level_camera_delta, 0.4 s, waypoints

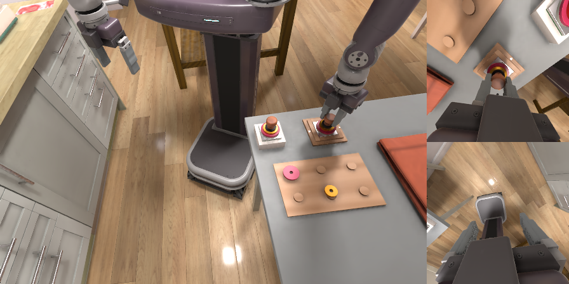R -298 373 533, 0 100 0, -91 0 41, 94. L 295 539 432, 2 100 1, -62 1 79, 29. Base. Camera 605, -8 82 56, 100 10 0

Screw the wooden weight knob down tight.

R500500500500500500500 L500500494497534501471 B500500500
